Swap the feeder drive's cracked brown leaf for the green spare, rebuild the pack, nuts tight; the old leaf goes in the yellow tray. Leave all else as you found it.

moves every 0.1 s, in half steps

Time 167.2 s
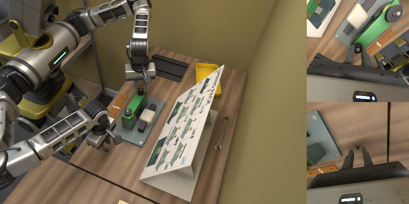C551 R459699355500600500457500410026e405640307 L490679409500600500401500489021e487621481

L500498500500384500500
L500498500500382500500
L500500500500384500500
L500500500500384500500e488474497
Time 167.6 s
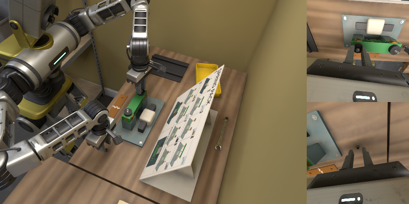C551 R459699355500600500457500410026e405641307 L490679409500600500455500411021e485616480

L500500500500384500500
L500500500500384500500
L500500500500384500500
L500498500500384500500
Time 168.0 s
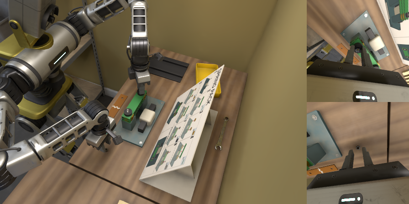C551 R459699355500600500457500410026e405640307 L490679409500600500539500408021e482611479

L500500500500392500500e481470492
L500500500500432500500
L500500500500476500479
hold
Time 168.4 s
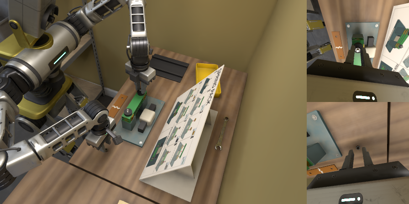C551 R459699355500600500457500410026e405640307 L490678409500600500580500440012e479607478

L500500500
hold
L500500500500508500500
L500500500500548500500
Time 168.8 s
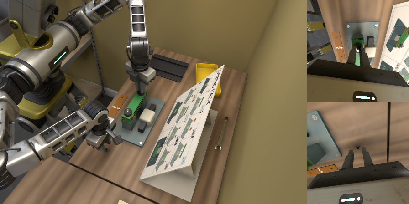C551 R459699355500600500457500410026e405640307 L490678409500600500575500434012e480607478

L500500500500590500500
L500500500500610500500
L500500500500614500500
L500500500500614500500
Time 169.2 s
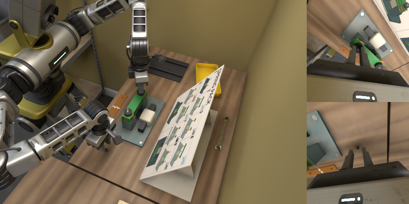C551 R459699355500600500457500410026e405640307 L490678409500600500504500400012e483612480

L500500500500614500500
L500500500500614500500e509518504
L500500500500614500500
L500500500500612500500
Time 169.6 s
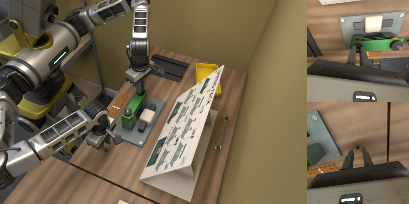C551 R459699355500600500457500410026e405640307 L490679409500600500427500432012e485617480

L500500500500614500500
L500500500500614500500
L500500500500614500500e506516502
L500500500500614500500
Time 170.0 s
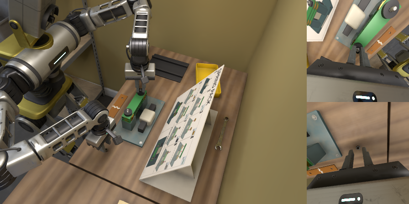C551 R459699355500600500457500410026e405641307 L490679409500600500401500510012e487622481

L500500500500614500500
L500500500500614500500
L500500500500614500500
L500500500500614500500e504512500
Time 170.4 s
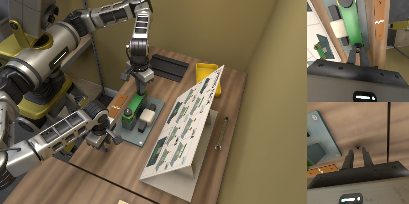C551 R459699355500600500457500410026e405641307 L490679409500600500442500582012e489626481

L500500500500614500500
L500500500502614501500
L500500500502614501500
L500500500500614500500
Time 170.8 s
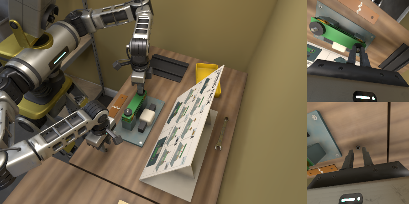C551 R459699355500600500457500410026e405640307 L490679409500600500524500597012e490630481

L500500500500614500500e502510501
L500500500500614500500
L500500500500608500520
L500500500500568500500
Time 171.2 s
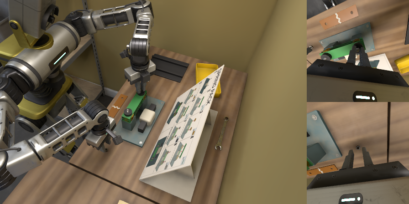C551 R459699355500600500457500410026e405641307 L490679409500600500586500552027e490632481

L500500500500526500500
hold
hold
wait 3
R500514500 L500486500
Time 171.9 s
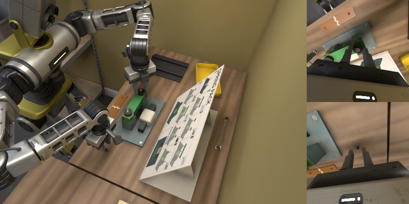C551 R459699355500600500457500410026e405641307 L490679409500600500588500547032e491633481

R498528499 L499472502500498500500
R498534499 L503470508500490500500
R500532500 L507478514500480500500
R500522500 L511484520500472500500
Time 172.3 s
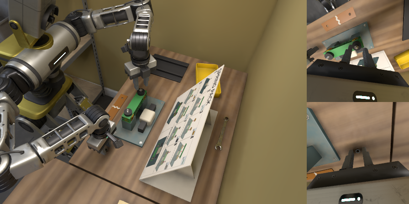C551 R459705355500600500457500410026e405643307 L491673410500600500584500554032e490630482

R500508500498500499474 L513488527500468500500
L516490535500462500500e494488530
R500500500500500500500 L519492538502458501500
L522494541502454501500
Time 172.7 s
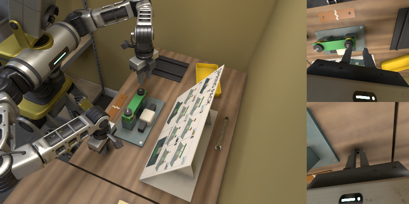C551 R459706355500600500457500410012e405644307 L494671417500600500566500575032e489629488

R500498500 L525496545500448500500
R500488500 L528496548500444500500
R500474500500498500500 L531498551500442500500
R501462503500488500500 L534500555501438503500
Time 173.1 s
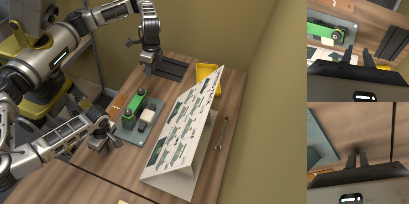C551 R459704355500600500457500410012e405643307 L500670428500600500530500595032e487629497

R504452506500476500500 L536502556500434504500
R509438510499466502500e510468508 L537502552499436508500e489502537
R513430516500458500500 L536504549498436514500e488502536
R521426528500454500500 L543504554493426523500
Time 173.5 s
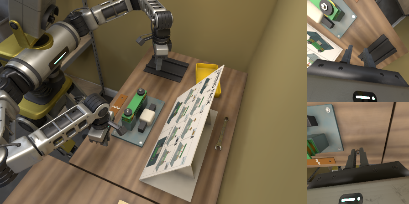C551 R460691357500600500480500402012e407637308 L508671439493600498481501598032e485630506

R526428537499452502500 L549508559487416532500
R534434548500450500500 L558510558480412533500
R539444553500452500500 L565512552475410529500
R537458552500456500500 L574514547471408523500
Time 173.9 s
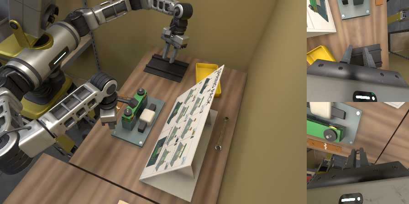C551 R467676366500600500517500401012e418631315 L521672451479594474425501566032e482636515

R536470549500462500500 L580516541466408519500
R533480546500466500500 L587516535463408511500e472526549
R531486541501470498500 L591518531464408505500e464522550
R525494534501476498500 L594520523464412498500
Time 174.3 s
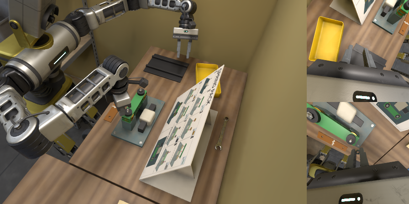C551 R475671377500600500542500409012e427628324 L539676459500581441400501501032e476642525

R521502528500480500500 L590520517466418493500
R517510522500482500500 L571514512475438492500
R512514518500486500500e514500514 L545508505483460493500
R507516509500492500500 L522504500491480494500
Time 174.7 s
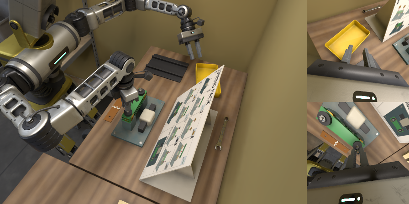C551 R479673382500600500554500416012e432629328 L555679462533568434411500455032e472646530

R503514503
hold
hold
L501498498500500500500
hold
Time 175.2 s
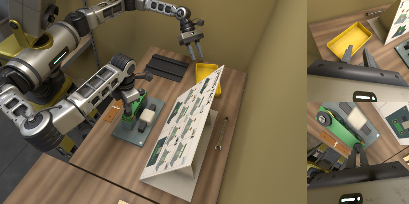C551 R479675382500600500555500417012e432629328 L556679462536567434412500452032e472646531

hold
R500502500
R502504501
R500506500
R500504500
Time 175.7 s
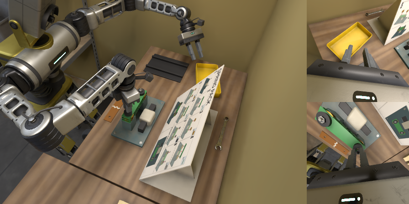C551 R479675382500600500555500417012e432630328 L556679462535567434412500452032e472646531

R499504497
hold
R500504500
R502504501
R502508501
R502510501 L500502500
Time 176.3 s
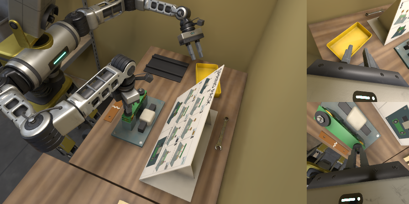C551 R479676382500600500555500417012e432630328 L556679462535567434412500452032e472646531

R502512501
R500516500
hold
hold
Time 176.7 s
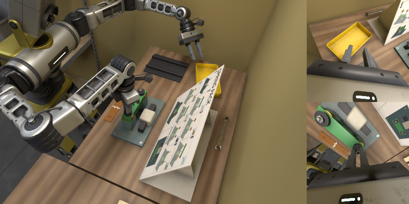C551 R479676382500600500555499417012e432630328 L555679462535567434412500452032e472646531

hold
R500506500
R500496500
R502490501
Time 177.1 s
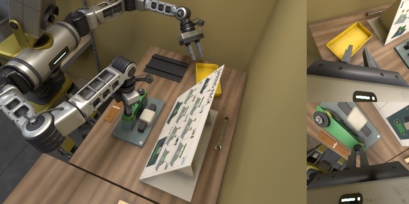C551 R479677382500600500555500417012e432631328 L556680462535567434412500452032e472646531

R501490503
R495496502
R494500498
R500500494
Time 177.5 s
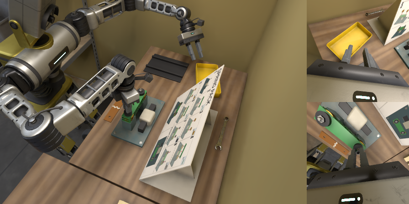C551 R479676382500600500555500417012e432630328 L556680462535567434412500452032e472646531

R504502495
R506502502
R502502505
R498504504
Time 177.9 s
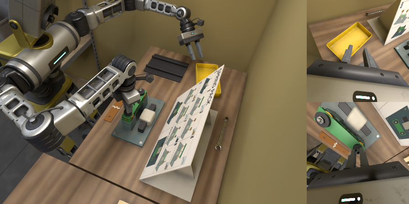C551 R479676382500600500555500417012e433630328 L556680462535567434412500452032e472646531

R496502500
R497502497
R500500496
R503502499
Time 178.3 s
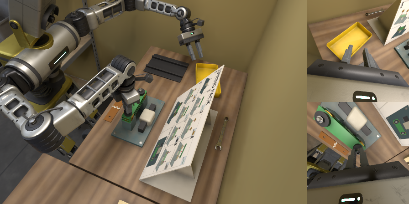C551 R479676382500600500555500417012e432630328 L556680462535567434412500452032e472646531

R503502499500500500500
R499502502
hold
R500502500
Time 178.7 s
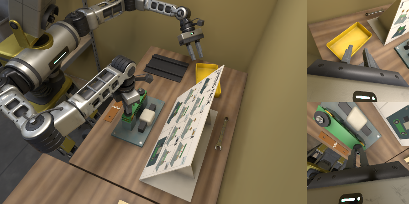C551 R479677382500600500555500417012e432631328 L556680462535567434412500452032e472646531

hold
R501504498
R500506500
hold
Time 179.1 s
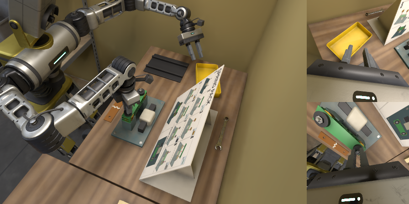C551 R479678382500600500555500417012e432631328 L556680462535567434412500452032e472646531

hold
hold
R498500499500548500500
R498500499500596500500e496486500
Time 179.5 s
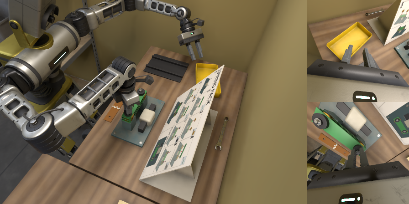C551 R479678382500600500543500410012e432631328 L556680462535567434412500452032e472646531

R498500499500614500500
R498500499500616500500
R498500499500616500500e495480502
R498500499500616500500
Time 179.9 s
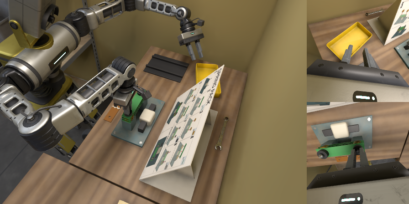C551 R479678382500600500459500409012e431627328 L556680462535567434412500452032e472646531

R498500499500614500500
R498500499500614500500
R497500501500616500500e495478507
R499500502500616500500
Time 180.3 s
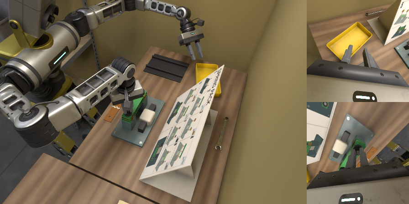C551 R479678382500600500404500472012e430623329 L556680462535567434412500452032e472646531

R499500502500616500500
R500500500500616500500
R500500500500614500500e493474508
R500500500500614500500
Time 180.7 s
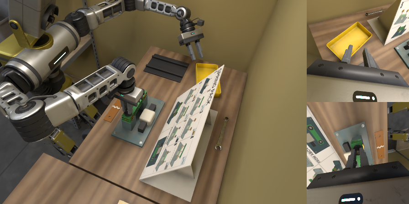C551 R479678382500600500416500555012e429619330 L556680462535567434412500452032e472646531

R500500500500616500500
R500500500500616500500
R500500500500616500500e493474512
R502500501500616500500
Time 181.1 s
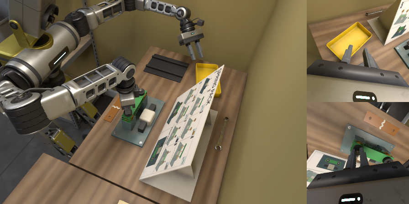C551 R479678382500600500477500597012e428614332 L556680462535567434412500452032e472646531

R503500499498614499500
R501500498498614499500
R501498498500616500500e491470518
R501498498500616500500 L500500500
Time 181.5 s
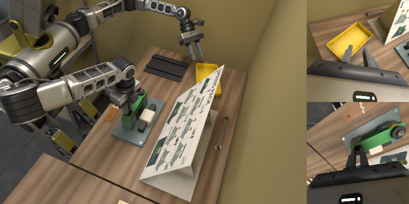C551 R479678382500600500568500574012e426608335 L556680462535567434412500452032e472646531

R501498498498616499500
R501498498498616499500
R501498498500616500500
R501498498500608500500
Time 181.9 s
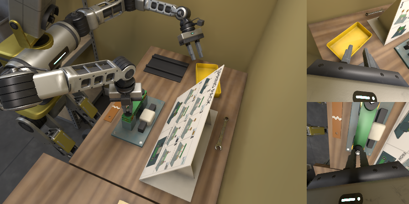C551 R479678382500600500600500496012e424602340 L556680462535567434412500452032e472646531

R499498497500566500500
R499498497499524502500
hold
hold
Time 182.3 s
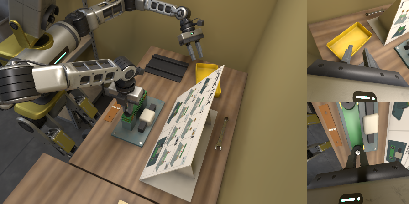C551 R479678382500600500594500466012e424600342 L556680462535567434412500452032e472646531

R500500500
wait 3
R500500500500500500514
R500500500500500500509
hold
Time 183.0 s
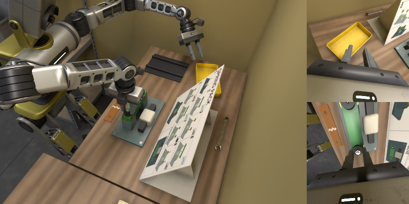C551 R479678382500600500594500466024e424600342 L556680462535567434412500452032e472646531

hold
R500500500500496500500
R498500499500460500500
R499500497500414500500
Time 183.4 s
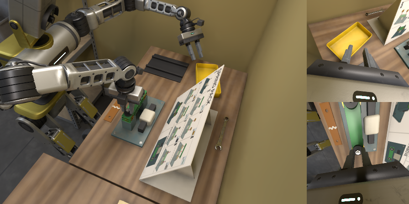C551 R479678382500600500598500478021e424601341 L556680462535567434412500452032e472646531

R501500498500390500500
R500500500500386500500
R500498500500384500500
R500500500500384500500e507524483
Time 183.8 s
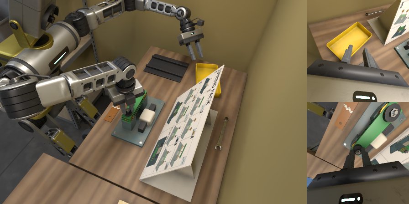C551 R479678382500600500587500549021e426608336 L556680462535567434412500452032e472646531

R500500500501384498500
R500500500500384500500
R500500500500384500500
R500500500500384500500
